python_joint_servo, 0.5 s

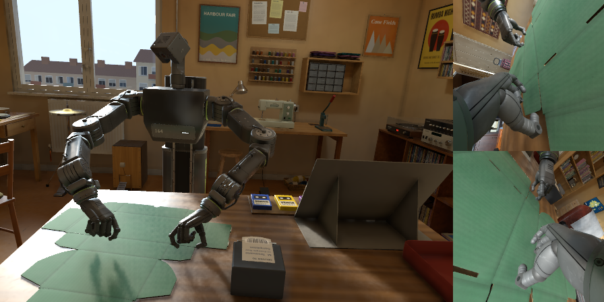R joints 74 12 -83 39 105 -51 -64, 681 -58 17, 15 -3 -99, 25 97 1, 30, tips 13 10 91, 13 69 91, 5 37 62, -9 33 55, -18 33 50. L joints 70 40 -88 66 109 -29 -67, 674 187 9, 40 2 -92, -37 92 -14, 30, tips 13 -10 91, 13 -69 91, 5 -37 62, -8 -34 55, -18 -33 50. Torso joints 654. Base. Camera 1424 346 494, -96 -8 -25, -10 99 6
right.servo_j([1.296, 0.217, -1.452, 0.686, 1.841, -0.894, -1.114])
right.gripper.move(0.030)
right.move_thumb(0.013, 0.010, 0.091)
right.move_index(0.013, 0.069, 0.091)
right.move_middle(0.005, 0.037, 0.062)
right.move_ring(-0.009, 0.033, 0.055)
right.move_little(-0.018, 0.033, 0.050)
left.servo_j([1.229, 0.696, -1.539, 1.153, 1.907, -0.498, -1.167])
left.gripper.move(0.030)
left.move_thumb(0.013, -0.010, 0.091)
left.move_index(0.013, -0.069, 0.091)
left.move_middle(0.005, -0.037, 0.062)
left.move_ring(-0.008, -0.034, 0.055)
left.move_little(-0.018, -0.033, 0.050)
torso.move(0.654)
base.move(0.000, 0.000, 0.000)

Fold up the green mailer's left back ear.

right.servo_j([1.312, 0.308, -1.550, 0.910, 1.698, -0.740, -0.818])
right.move_index(0.013, 0.068, 0.091)
left.servo_j([1.208, 0.655, -1.474, 1.055, 1.979, -0.579, -1.281])
left.gripper.move(0.031)
left.move_index(0.013, -0.069, 0.092)
left.move_middle(0.005, -0.036, 0.062)
left.move_little(-0.017, -0.033, 0.050)
